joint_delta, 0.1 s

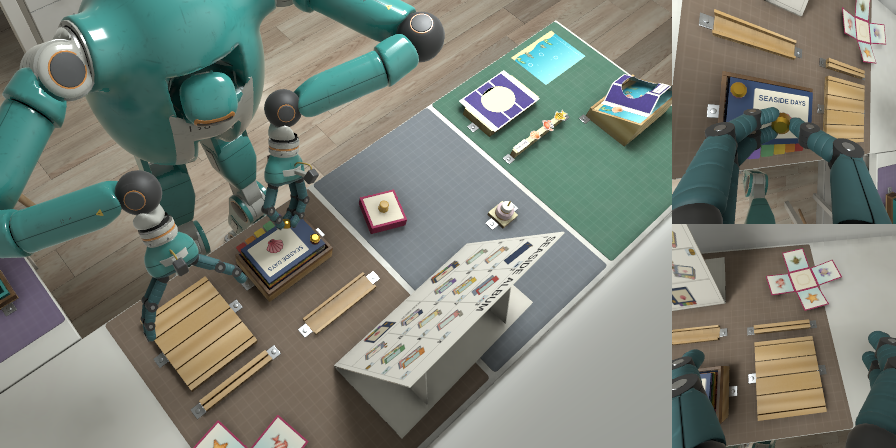R joints 52 68 -32 131 48 -90 153, 489 -252 995, 63 -3 -77, -1 -100 3, 126, tips 0 -93 133, 12 92 135, -12 91 135. L joints 93 47 -86 131 -133 69 34, 401 -5 931, 47 -32 -82, 7 -92 39, 9, tips 0 13 144, 12 -13 146, -12 -14 145. Torso joints 474. Base. Camera 921 -352 2016, -36 34 -87, 60 80 6

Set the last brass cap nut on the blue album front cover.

R496503502497501506497500i500500500m500500500 L501495500495501502502491t500483492i500515494m500515493 B485518530
